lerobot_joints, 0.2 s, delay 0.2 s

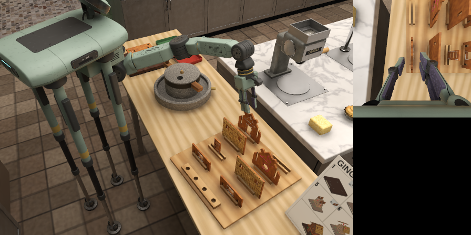R joints 44 108 81 50 78 88 8, 417 -684 189, -9 -33 -94, -96 27 0, 37. Torso joints 618. Base. Camera -467 -1137 1045, 51 52 -69, 68 -73 -5
{"j1.pos": 43.8, "j2.pos": 108.1, "j3.pos": 81.4, "j4.pos": 50.5, "j5.pos": 77.9, "j6.pos": 88.2, "j7.pos": 7.8, "grip.pos": 31, "t1.pos": 618.0, "forward.pos": 0.0, "left.pos": 0.0, "turn_left.pos": 0.0}

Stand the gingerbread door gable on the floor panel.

{"j1.pos": 43.7, "j2.pos": 107.4, "j3.pos": 81.8, "j4.pos": 50.9, "j5.pos": 78.3, "j6.pos": 87.2, "j7.pos": 7.7, "grip.pos": 31, "t1.pos": 618.0, "forward.pos": 0.0, "left.pos": 0.0, "turn_left.pos": 0.0}
